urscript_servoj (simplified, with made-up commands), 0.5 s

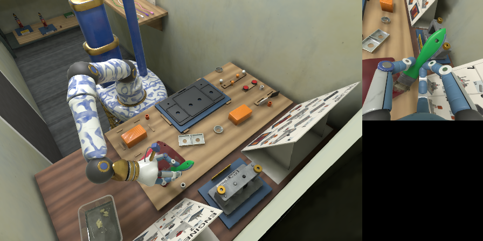R joints 53 49 37 69 32 73 -5, 627 -121 907, 35 77 -54, 87 -48 -13, 9, tips 0 -25 146, 4 5 145, -6 4 144. Torso joints 364. Base. Camera 882 -289 1574, -49 37 -79, 63 78 -2
servoj([0.9265, 0.8594, 0.6373, 1.2103, 0.5639, 1.2769, -0.0798])
rq_move(239)
set_thumb([0.000, -0.025, 0.146])
set_index([0.004, 0.005, 0.145])
set_middle([-0.006, 0.004, 0.144])
set_torso([0.364])
set_base([0.000, 0.000, 0.0000])

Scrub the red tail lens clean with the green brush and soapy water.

servoj([0.8245, 0.9299, 0.5830, 1.1192, 0.4595, 1.4552, 0.0136])
rq_move(185)
set_thumb([0.000, 0.011, 0.124])
set_index([-0.032, -0.019, 0.103])
set_middle([0.030, -0.017, 0.105])
set_base([0.000, 0.000, 0.0001])
